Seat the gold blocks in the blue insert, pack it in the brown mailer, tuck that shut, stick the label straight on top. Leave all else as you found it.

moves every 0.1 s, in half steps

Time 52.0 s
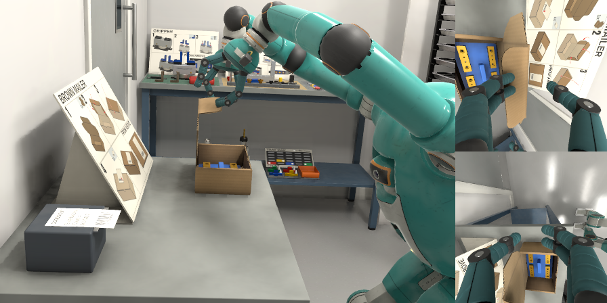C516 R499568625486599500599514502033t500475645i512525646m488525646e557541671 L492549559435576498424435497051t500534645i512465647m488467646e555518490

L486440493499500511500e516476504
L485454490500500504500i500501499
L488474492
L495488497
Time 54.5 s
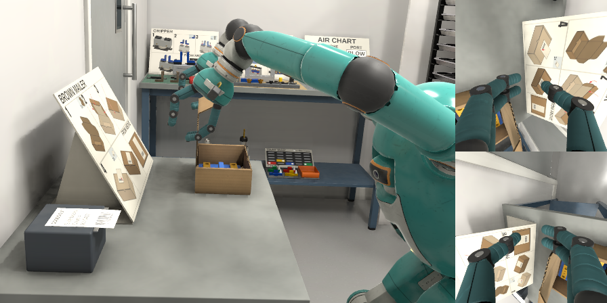C516 R476566612444582493582557510033t500475645i512525646m488525646e554544669 L478565524442582503418442504032t500525645i512476647m488476647e558530464

R506500483 L505500516500500500500
R511500488 L510500512
R512502490 L512500511
R514502489500498500500 L514500512500502500500
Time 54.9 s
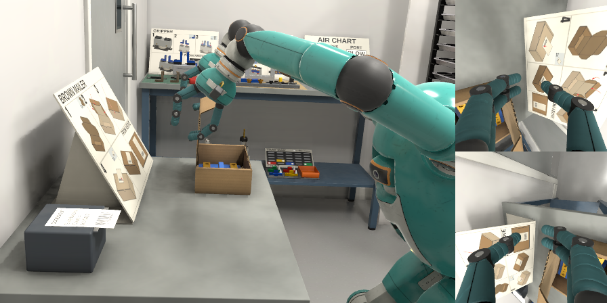C516 R477567609443582493581557510033t500475645i512525646m488525646e554544668 L480566526443582503418443504032t500525645i512476647m488476647e558529465

R516500486500486500500 L517500515502514501500
R519500481498474499500 L519500521502526501500
R524502474498470499500 L524500528502530501500
R530502468498470499500 L527500534503530499500
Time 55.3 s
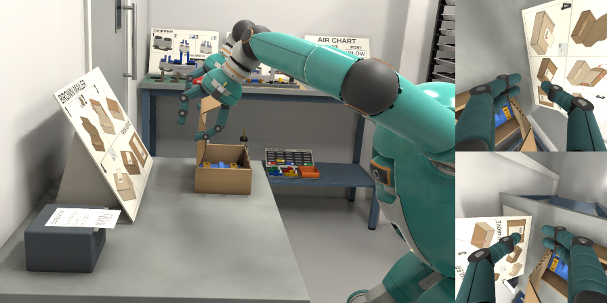C516 R482567607445582485579557523034t500475645i512525646m488526646e556545671 L484566529444582512420442518033t500525645i512476647m488475647e560530461

R529504465498472499500m500498500 L526504536503528499500e505498494
R525508465498472499500m500498501 L525506535503528499500e505498496
R522508466498470499500m500497501 L522506536500530500500e499506497
R520508465498470499500 L517506536500530500500
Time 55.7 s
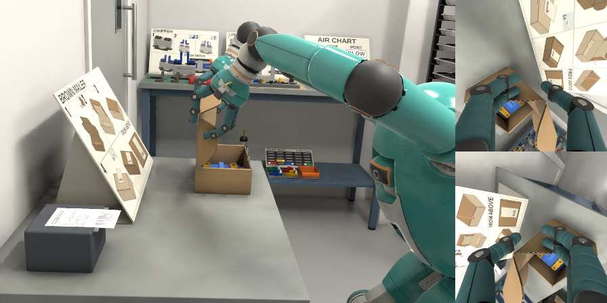C516 R487568599450582473572557539033t500475645i512525646m488525647e557546672 L489567537448582524426443535033t500525645i512476647m488475647e560531460

R521510468498470499500 L520510535502530501500m500502500
R526516471500472500500 L525514531502528501500
R530522477500482500500 L527522521500518500500t500501500m500502499
R532526485m500498499e511500513 L528526515
